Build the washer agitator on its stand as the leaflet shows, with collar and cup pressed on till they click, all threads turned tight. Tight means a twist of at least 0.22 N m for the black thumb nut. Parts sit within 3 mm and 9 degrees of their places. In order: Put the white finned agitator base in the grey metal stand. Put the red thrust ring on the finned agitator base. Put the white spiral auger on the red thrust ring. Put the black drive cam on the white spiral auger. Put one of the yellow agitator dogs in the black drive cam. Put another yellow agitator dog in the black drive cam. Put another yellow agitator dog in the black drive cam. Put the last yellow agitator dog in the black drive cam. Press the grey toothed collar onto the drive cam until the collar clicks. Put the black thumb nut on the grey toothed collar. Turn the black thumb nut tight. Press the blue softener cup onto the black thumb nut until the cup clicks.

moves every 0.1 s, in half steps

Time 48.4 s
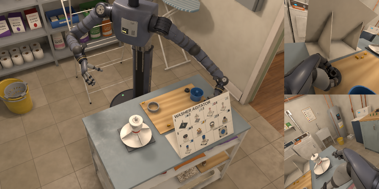C547 R434791557584547473470500405096t515488623i521606624m504606625r487607622l472604602e373794665 L619856553426565483477500597015t515474624i515432626m506457574r490460566l479461559e601796638

Lt500496500i500501500
Lt499500500i500502500
L498498500t500494498i501508498m500500499r500500499l500500499
L498480498t501488497i502515496m500500497r500500497l500500497
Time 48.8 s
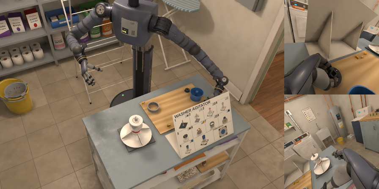C547 R434791557584547473470500405096t515488623i521606624m504606625r487607622l472604602e373794665 L619856554426565483477500597012t515473624i515435626m506457574r490460566l479461559e601796638

L491460496500496500500t501485496i502516495l501500497
L462452483500488500500t501491498i501509498m500500497r500500497
L428452467500480500500t501493498i501506498m500500497r500500497l501499498
L406450455500474500500m500500497l500500498e488486564
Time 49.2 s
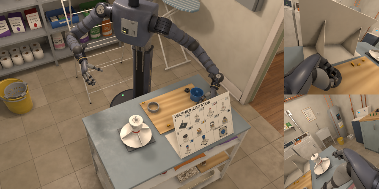C547 R434791557584547473470500405096t515488623i521606624m504606625r487607622l472604602e373794665 L608845548428565475467499594011t515472624i515436625m507456569r490460562l479460556e600795648

L399452453498472500500i501507498m500500497r500500497l500500498e502472551
L413460460498476500500t501491498i501509498m500500497r500500497l500500498e512466532
L430468467498480502500t501489497i501511497m500500497l500499498e523464512
L439472471500482502500t501487497i502512496m500500497r500499498l500499498e520472500
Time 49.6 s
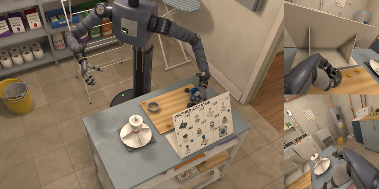C547 R434791557584547473470500405096t515488623i521606624m504606625r487607622l472604602e373794665 L591838540434565463451499587011t515472624i515436625m507456566r490460559l479460553e602788656

L440474473500484502500t501493498i501507498m500500497r500499498l500499498e498504500
L439472471498484500500m500499498e458554502
L440472473498482500500r499499499l500499499e423590501
L442472473500482500500r499498499e415592490
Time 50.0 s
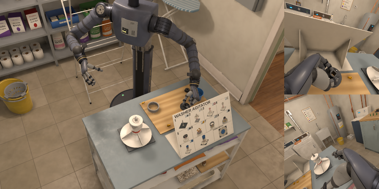C547 R434791557584547473470500405096t515488623i521606624m504606625r487607622l472604602e373794665 L578831534438564455440500580012t515472624i515436625m507455563r490459557l478459551e595797656

L428470465500480500500e400594471
L408462455500474500500e378600449
L396454449502470500500t500491498i501508498e387582433
L392452448502470498500t501489498i502510498e425554421
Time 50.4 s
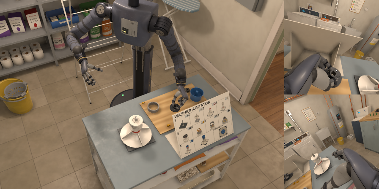C547 R434791557584547473470500405096t515488623i521606624m504606625r487607622l472604602e373794665 L558823524448565444426499567012t515472624i515436625m507455563r490457556l478458551e571816646

L392452448500470498500t501487497i502512497e450534410
L396452449500468500500t501486497i502514496e449528396
L396452447500470500500t501485496i502516495e440520383
L394454448500470500500t501484495i502517494e435508376
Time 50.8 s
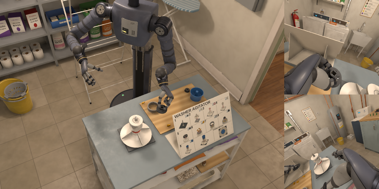C547 R434791557584547473470500405096t515488623i521606624m504606625r487607622l472604602e373794665 L535813512462565434413499549011t515471624i515436625m507455563r490457556l478458551e559823624

L392452448500470498500e432494371
L392452448500470498500e429480367
L392452448502470500500i503516495e425464368
L392454448502470500500e405454382
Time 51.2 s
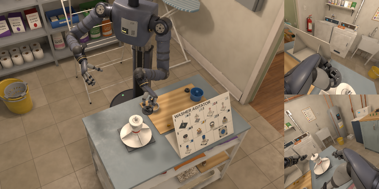C547 R434791557584547473470500405096t515488623i521606624m504606625r487607622l472604602e373794665 L515804502477565427405500530011t515472624i515436625m507455563r490457556l478458551e543819596

L403468454500472500500e394456417
L417488461500474500500t501487496i501513496r500499499e402462450
L446510476500480500500t501489497i501511497e434474476
L478526492500488500500t501493498i501507498e471492498
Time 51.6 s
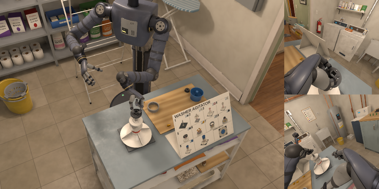C547 R434791557584547473470500405096t515488623i521606624m504606625r487607622l472604602e373794665 L497801493493565424400501509011t515472624i515436625m507455563r490457556l478458551e523811584

L498526500
L502512502500498502500i501507498
Lr500500501
hold
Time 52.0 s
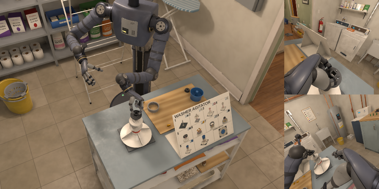C547 R434791557584547473470500405096t515488623i521606624m504606625r487607622l472604602e373794665 L497804494494565424400500508012t515472624i515436625m507455563r490457556l478458551e522811585

hold
L500508500500502500500
L500520500500504498500
L500528500500504498500
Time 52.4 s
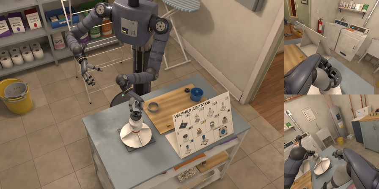C547 R434791557584547473470500405096t515488623i521606624m504606625r487607622l472604602e373794665 L497807494493565424400501509012t515472624i515436625m507455563r490457557l478458551e523812585

L500526500
L500522502
L500518502
L500516500
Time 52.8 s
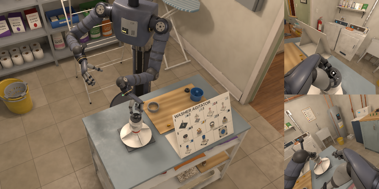C547 R434791557584547473470500405096t515488623i521606624m504606625r487607622l472604602e373794665 L497812494493565424400501510012t515472624i515436625m507455563r490457557l478458551e524813587

L500518500
L500520500
L498520500t501494499i501507498
L498514500t500497499i500503499
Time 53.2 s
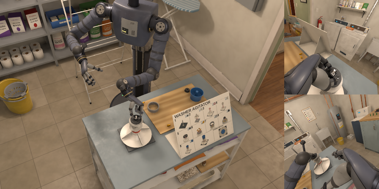C547 R434791557584547473470500405096t515488623i521606624m504606625r487607622l472604602e373794665 L497816494493565424400501510011t515472624i515435625m507455563r490457557l478458551e524814589

L500504502t500501500i500499500
L500498502t500502500i500499500
L500498500t500503500i500498500
Lt500504500i500497500
Lt500506500i500492500m500501504r500501502l500501501
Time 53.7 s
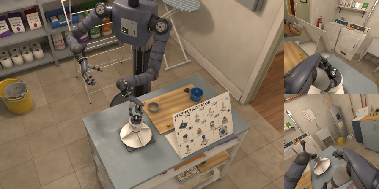C547 R434791557584547473470500405096t515488623i521606624m504606625r487607622l472604602e373794665 L497816494493565424401501510016t515475624i515432625m507455563r490457557l478458551e524814589

Li500494500m500500506r500504504l501502505
Lt500504501i500496500m500500506r500501504l500501504
L500496502t500503501i500498500m499500506r500500502l500501503
L502480508t500506500i500494500m499501505r500500502l500500502
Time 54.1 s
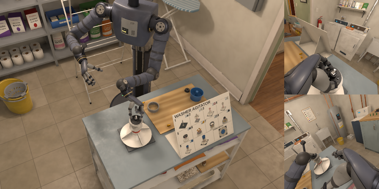C547 R434791557584547473470500405096t515488623i521606624m504606625r487607622l472604602e373794665 L497815494493565424400501510025t515481624i515426625m507456570r490459561l478460555e524814589

L505462515t500495500i500504500m500501504r500501505l501501504e505498493
L530464529504494501500t500487500i500512500m500500502e516502499
L563482539511488502500t500487500
L590514543517484503500t500498499i500503499
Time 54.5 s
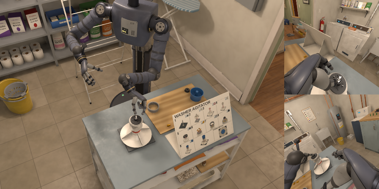C547 R434791557584547473470500405096t515488623i521606624m504606625r487607622l472604602e373794665 L504809500495568427400500506012t515472625i515434626m506457574r490460566l479461559e527815590

L606542542521482504500t500493498i501508498m500500499r500500499l500500499
L610554541521480504500t500501500i500501500m500500501r500500501l500500501
L610556541521480502500t501494499i501507499m500500499r500500499l500500499e556518534
L610556541521480502500t501490497i501510497m500500497r500500497l501499498e556514534
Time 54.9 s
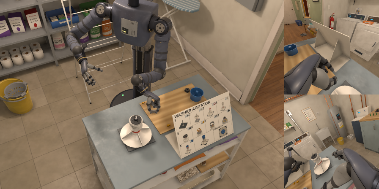C547 R434791557584547473470500405096t515488623i521606624m504606625r487607622l472604602e373794665 L528820509503578438400497492007t515469624i516438625m506457574r490460566l478461559e538819597

L612554541521480502500t501485496i502515495r500500497e550510535
L610554541521480502500t499504501i499496501m500500502r500500502l500500501e545508534
L610554541521480502500t500502501i500497501m500500501r500500502l500500501e545506532
L610554541521480502500t499508503i498491503m500500502r500500502l500500502e525506534
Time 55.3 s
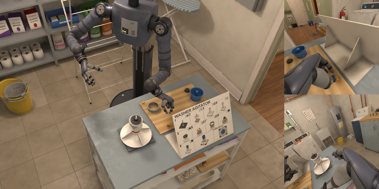C547 R434791557584547473470500405096t515488623i521606624m504606625r487607622l472604602e373794665 L552832518509587451403498477000t515464623i516443624m506457573r490460565l479461558e549821605

L608554540521480504500i499495502m500500501r500500501l500500501e511506533
L594558534519482502500
L577560528516484501500
L545554513510490500500
